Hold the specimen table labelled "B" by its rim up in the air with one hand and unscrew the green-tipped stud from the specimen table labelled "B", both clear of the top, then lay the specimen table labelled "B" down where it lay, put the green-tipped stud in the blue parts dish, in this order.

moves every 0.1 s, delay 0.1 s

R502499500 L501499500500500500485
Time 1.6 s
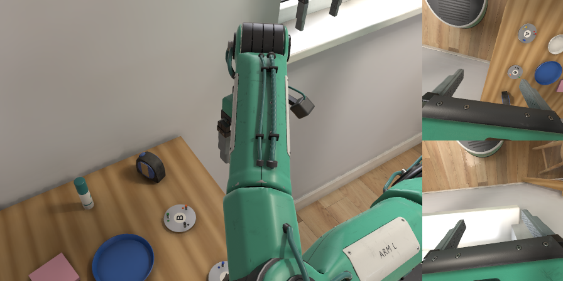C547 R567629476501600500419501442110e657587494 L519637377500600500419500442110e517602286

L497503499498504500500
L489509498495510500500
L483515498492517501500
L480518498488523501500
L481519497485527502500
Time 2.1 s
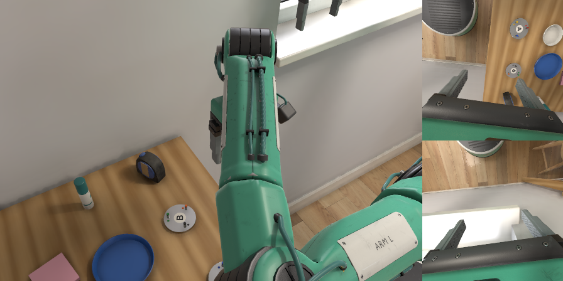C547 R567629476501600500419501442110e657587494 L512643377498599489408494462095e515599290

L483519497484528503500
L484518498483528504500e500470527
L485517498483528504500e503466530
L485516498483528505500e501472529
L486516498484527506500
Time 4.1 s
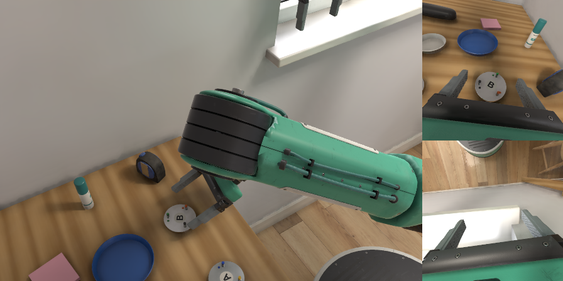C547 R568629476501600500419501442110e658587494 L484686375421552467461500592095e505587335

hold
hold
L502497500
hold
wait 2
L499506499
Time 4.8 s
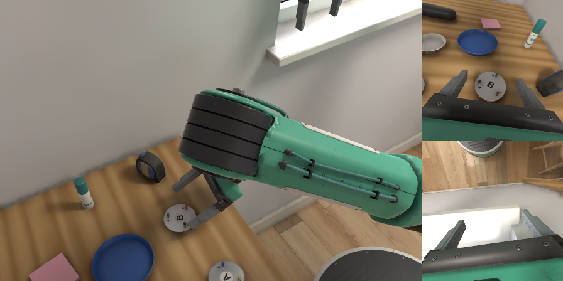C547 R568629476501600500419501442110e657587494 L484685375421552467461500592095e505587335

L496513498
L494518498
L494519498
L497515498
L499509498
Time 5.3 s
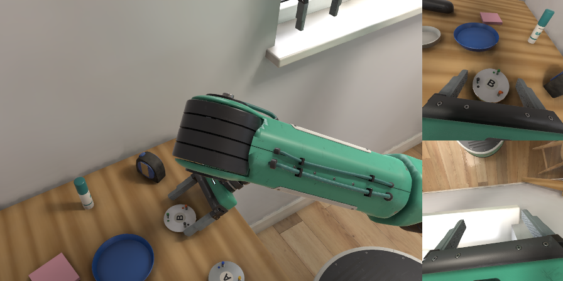C547 R567629476501600500419501442110e657587494 L481694374421552467461500592095e502593339

hold
hold
hold
R501499500500500500460 L501499500500500500460
R501499500500500500460 L501499500500500500460
R502500499500500500460 L501499500500500500460
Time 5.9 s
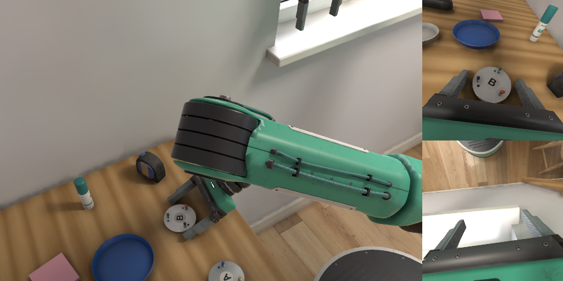C547 R567629476501600500419501442091e657587494 L481695374421552467461500592075e502593339

R502500499500500500460 L501499500500500500490
R502499500500500501474 L501499500500500500490
L501499500500500500490
R501499500500500500500
hold
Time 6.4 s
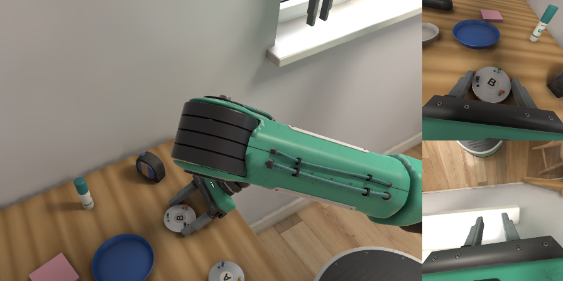C547 R568629476500600500419500442035e658587494 L481695374421552467461500592074e502593339

hold
hold
L502492500
L502480500
L506465499500497500500
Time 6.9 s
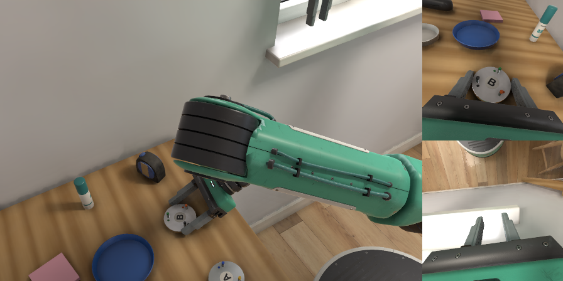C547 R567629476501600500419501442035e657587494 L481692374421552467461500592074e503591337

L511453498500491501500
L516453497500485501500
L518460497500478501500
L519470498500473500500
L521476499499472500500
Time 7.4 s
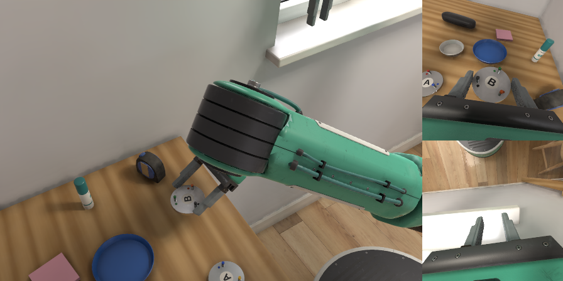C547 R567629476501600500419501442035e657587494 L488672372435552445436500576074e509581335

L523481500499472501500
L523484500499472501500
L524486501500472500500
L524487502500472500500
L524489503500471501500
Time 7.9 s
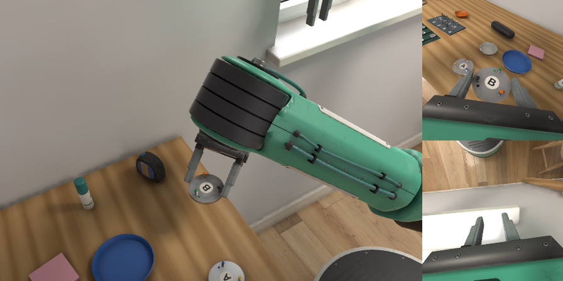C547 R567629476501600500419501442035e657587494 L499665373469552420407500536074e510579342

L524490505499472501500
L525491506499472500500
L526491507500472500500
L526492507500472500500
R502499499 L526492508500472500500e498503501
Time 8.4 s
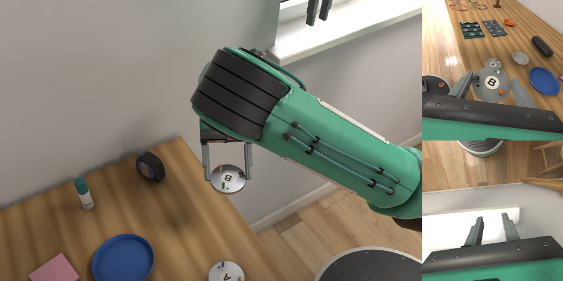C547 R567629476501600500419501442035e657587494 L513660376516552416402500482074e510579345

L526493510499471500500e498503499
L526494511499472501500
L526494512499472500500
L526493513500472500500
L526494513500471500500e497505484
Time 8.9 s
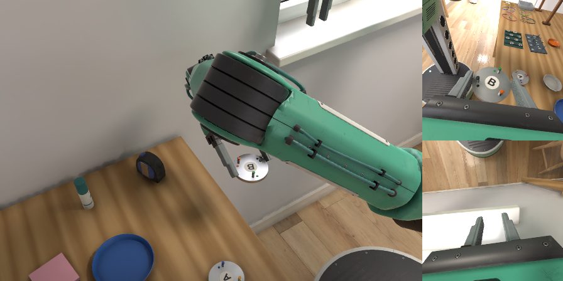C547 R567629476501600500419501442035e657587494 L525658382551552431419500441074e510579341

L527494514500471500500e493512477
R503499494500501500500 L527494515500472500500e494511476
R504499484500503500500 L527495517500472500500e496510475
R507498472500506500500 L528495518499472500500e490527466
R509497460500510500500 L528495518499472500500e485545456
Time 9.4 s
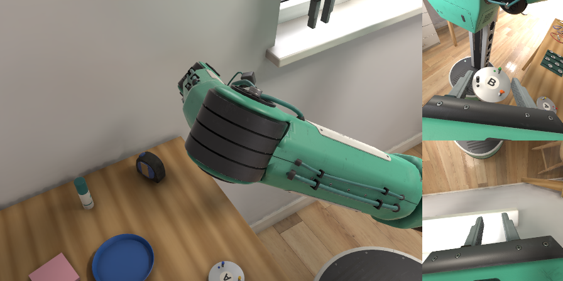C547 R569629470501600500416501446035e657585493 L538655390577552464458500409074e507586326

R510496452500514500500 L527494518500471500500e487550455
R510497449500517501500 L527493520500471499500e493542460
R512497449500520501500 L530493522500471499500e498533467
R512497449499523500500 L532494523500472500500e500531471
R511497449499525500500 L533493524500472500500e502526474
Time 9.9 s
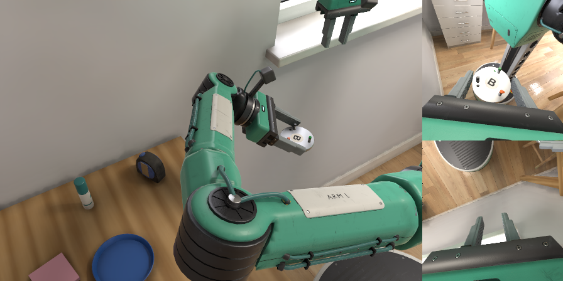C547 R573628444500600500403500476035e656576486 L553653401585552506507500400074e504606306

R509499448500527500500 L534493525500472500500e503519480
R507504449500528500500 L533493522500475499500e502515486
R505510450499529500500 L529494517500481499500e501507494
R500518455499527501500 L520496512500488499500e500501500
R495527463500523501500 Le499501500
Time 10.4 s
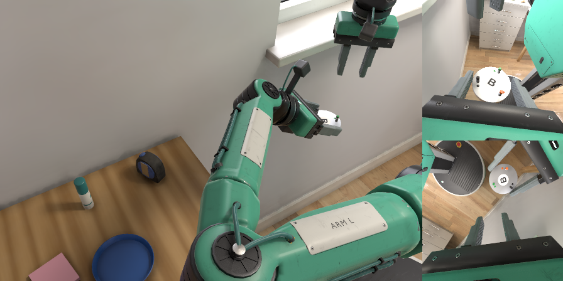C547 R576632418500600500403500525035e651565472 L567651411577552537543499410074e505611301

R493530475500517500500
R493526485499510500500 L501499500
R495516494499505501500
hold
R502500500
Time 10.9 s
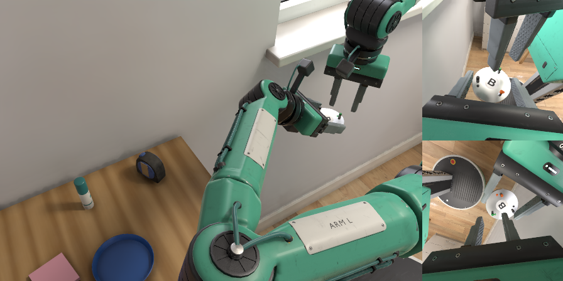C547 R572643411500600500409500542035e644565466 L568651412577551537544499410074e505611301

hold
hold
hold
hold
R502498500
hold
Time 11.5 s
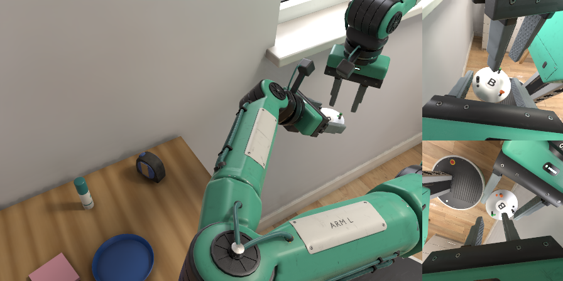C547 R572642411500600500409500542035e644565466 L568651411577551538544499410074e505612301

hold
R502499499
hold
R502500500500500500481
R503504501
R504509501
R504514501
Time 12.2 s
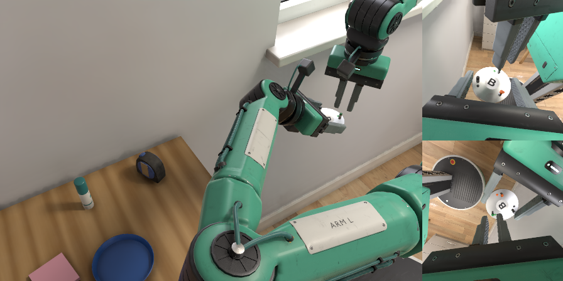C547 R573645411500600500409500542016e644566467 L568651411577551538544499410074e505612301

R504517502e496504501
R503515501
R502511500
hold
R502501500
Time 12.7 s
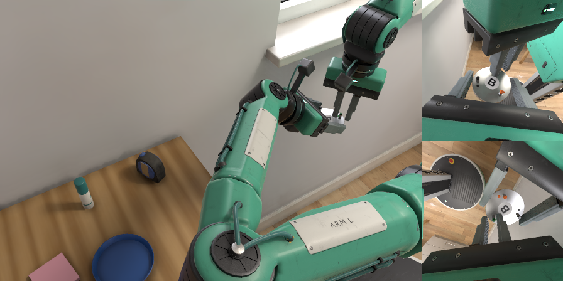C547 R574651412500600500409500542016e642567467 L568651411577551538544499410074e505612301

hold
hold
R501499500500500500483
hold
hold
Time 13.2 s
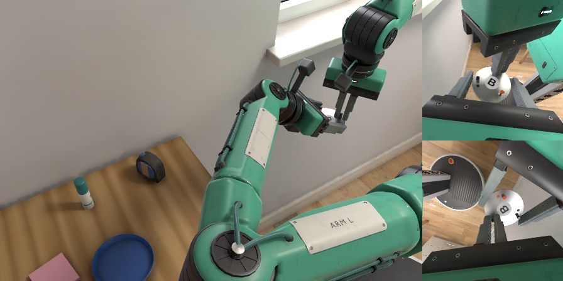C547 R574651412500600500409500542004e642568467 L568651411577551537544499410074e505612301

hold
R502499499500497500500
R502499499500484500500
R502499499500469500500
R503499499500457500500e493520515
R503499499500449500500
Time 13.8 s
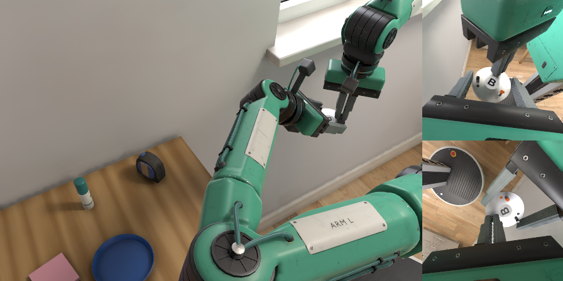C547 R573651412500600500401500513004e641573472 L568651411577551537544499410074e505612301

R503499499500445500500
R503499499500445499500e490525515
R503499500501445499500
R504499499501445500500
R504499499500445500500e492525511
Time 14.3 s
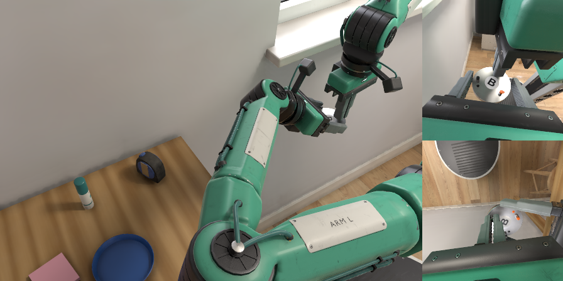C547 R573651412499600500433500426004e636585479 L568650411578551537544499410074e505611301

R504499500501445499500e492522508
R504499500501445499500e492522507
R504499500501445499500e492522507
R505499500501445499500e493521506
R505499501501445499500e493521505
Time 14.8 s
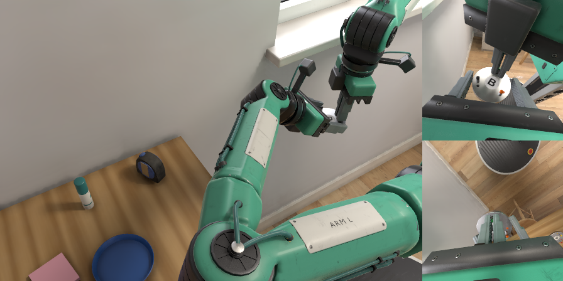C547 R573651411499600499525500403004e633596483 L568650412577551538544499410074e505611301

R504499501501445499500e493521504 L498499498500500501500
R504499501501445499500e493520503
R504499501502445499500e493518502 L499499498
R504499502502444499500e494517502
R504499502501444500500e494517501
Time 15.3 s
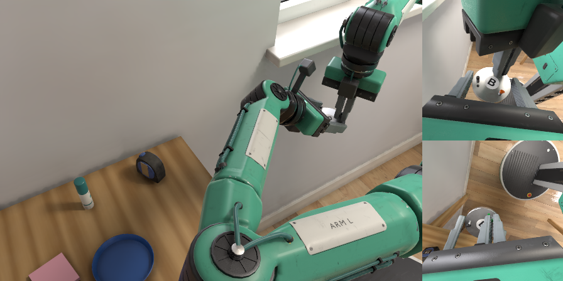C547 R573651411499600499594500466004e629606485 L568650412577551538545500411074e505612301

R504499502501445500500e495518502
R503499502501446500500e496511500
R503499502501445499500e500498499
R503499501501445500500
R503498501501448500500e498505500
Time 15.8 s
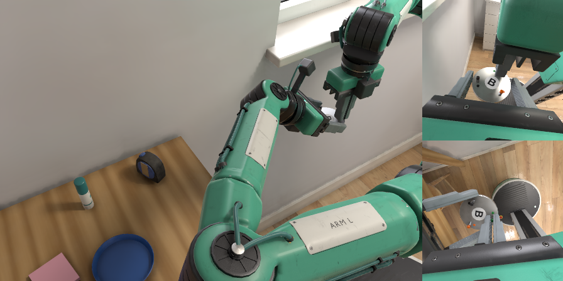C547 R573651411500600499580500560004e628610485 L568651412577551539545500411074e505612300

R502498501501459500500e500499500
R502498501501473500500e503489499
R502498501501486500500
hold
hold
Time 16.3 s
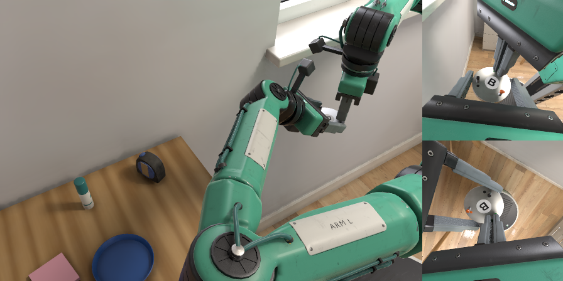C547 R574651411500600500538500593004e628609485 L568650412577551538545500411074e505612300

hold
R502499500500500500500
hold
hold
hold
R502499500500500500500
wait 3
R502499500500500500513
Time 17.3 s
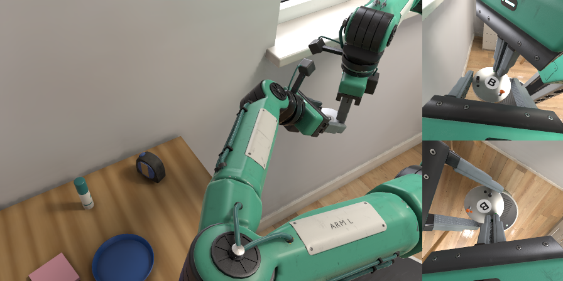C547 R574651411500600499537501593004e628609485 L568650412577551538544500410074e505612300

hold
hold
hold
R501499500501504500500
R501499500501519500500
R502498501501534500500
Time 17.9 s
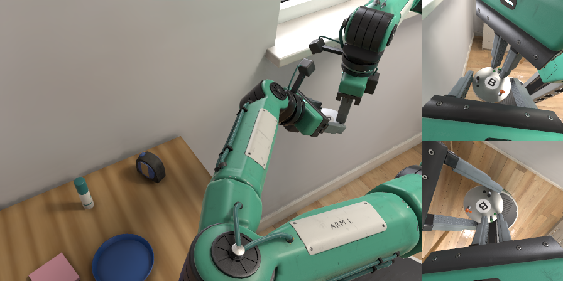C547 R574651411501600500547500588017e628608485 L568651411577551538544500410074e505612300

R502498501500545500500e505486499
R502499500500550500500
R502499499500552500500e506483498
R501499500500552500500
R501499500500552500500e506481496
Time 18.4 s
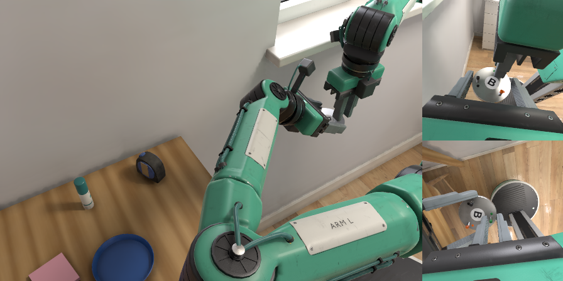C547 R574651411501600500596500529017e631600484 L568651411577551538544500410074e505612300

R501500500500553500500
R502499499500553500500
R502499499500552500500e507481494
R502499500500552501500
R501499500500553501500e508478492
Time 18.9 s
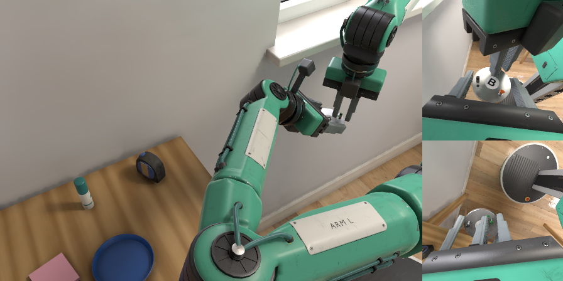C547 R574651412500600500573500432017e635589481 L568651411577551538544500410074e505612300

R501499500499552500500
R501499499499553500500e506478489
R502499500500553500500
R502499500500552500500e507477486
R502499500500552500500
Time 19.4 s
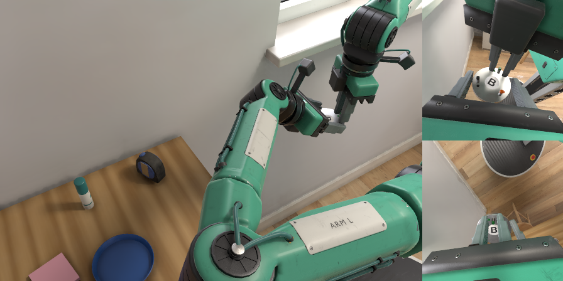C547 R574651412500600500487500401017e639577475 L568651411577551538544500410074e505612300

R501499499499552500500e507478483
R501499499499552500500
R501499499500552500500
R502499500500552501500e507477478
R502499500500553501500
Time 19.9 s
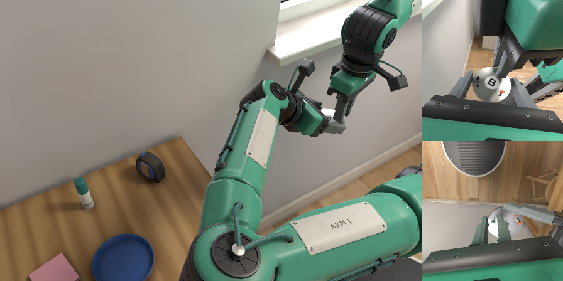C547 R574651411500600500412500453017e643565465 L568651411577551538544500410074e505612301

R502499500500552500500e507478474
R501500500500551500500
R501499500500546500500
R502499500500538501500e505486478
R502499500500522501500
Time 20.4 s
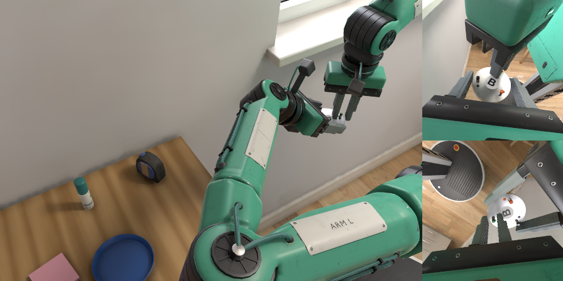C547 R574651412500600500407500536017e647555452 L568651411577551538544500410074e505612301

hold
hold
R501499500500499500483
hold
R502499499500500500500
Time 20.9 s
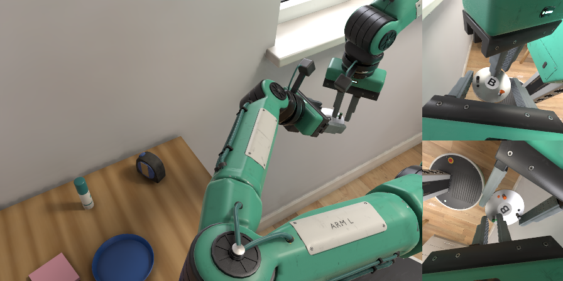C547 R574651412500600500409500542004e647554451 L568651411577551537544500410074e505612301

hold
hold
R502499499500490500500
R502499499500475500500e494510515
R501499499500460500500
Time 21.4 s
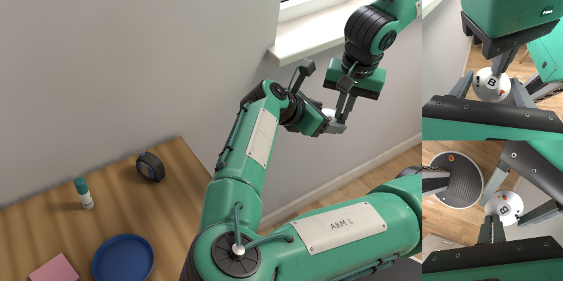C547 R573651412500600501404500527004e647556453 L568651411577551537544500410074e505612301

R502500500500451500500e491522528
R502500499500446499500
R503499499500446499500e490525527
R503499499500445499500 L500498500
R503499499500445500500e491526523
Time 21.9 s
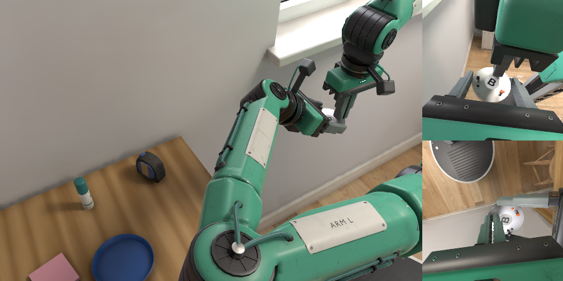C547 R573651412499600501420500439004e642567467 L568651411577551537544499410074e505611301

R503499499500444499500
R504499499500445499500e490526518
R504499500500445499500e491525516
R504499500501445499500e491525515
R504499500501444499500e490526513
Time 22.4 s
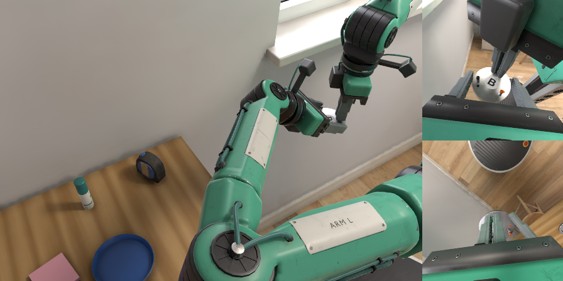C547 R573651411499600500517500401004e638580477 L568650412577551538544499410074e505612301

R504499500501445499500e491525512
R504499500501445499500e491524510
R504499501501445499500e491524509
R504499501501445499500e492523508
R504499501501445499500e492522506
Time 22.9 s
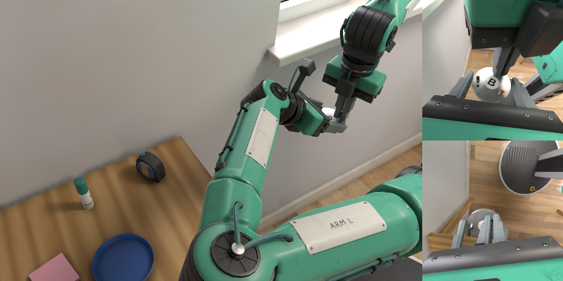C547 R573651411499600499587500451004e634593482 L568650412577551538545500410074e505612301

R503499501501445500500e492521505
R503499501501445500500
R503499501501445500500
R503499501501445500500e493518502
R503499501501445500500
